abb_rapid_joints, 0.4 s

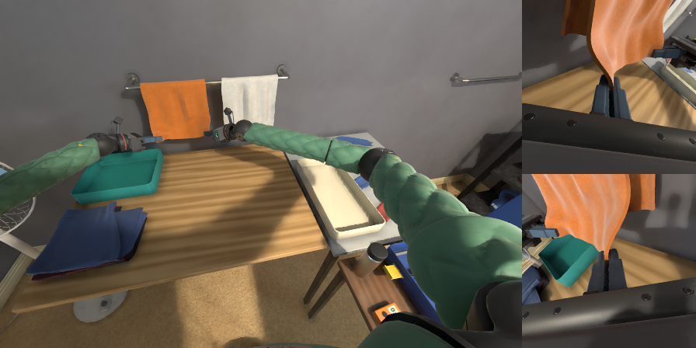R joints 66 30 -76 87 63 -18 19, 967 64 1006, 58 76 -31, 73 -65 -21, 3. L joints 65 53 -74 82 -38 31 -60, 966 278 1005, 50 -82 -29, -80 -56 22, 3. Torso joints 730. Base. Camera 147 -14 1493, 71 -15 -69, -21 -98 0
T_ROB_R: MoveAbsJ [65.7,30.0,-75.7,87.2,63.2,-17.9,18.7], vmax, fine, tool0;
T_ROB_R: g_MoveTo 3.0;
T_ROB_L: MoveAbsJ [64.8,52.5,-73.5,82.4,-37.5,31.3,-60.2], vmax, fine, tool0;
T_ROB_L: g_MoveTo 2.9;
Set_torso [729.8];
Set_base [0.0,0.0,0.0];

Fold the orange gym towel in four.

T_ROB_R: MoveAbsJ [70.0,32.6,-76.9,93.3,72.8,-28.8,26.9], vmax, fine, tool0;
T_ROB_R: g_MoveTo 3.3;
T_ROB_L: MoveAbsJ [79.2,58.1,-89.9,91.9,-46.6,28.0,-31.0], vmax, fine, tool0;
T_ROB_L: g_MoveTo 3.4;
Set_base [-0.1,0.0,0.0];
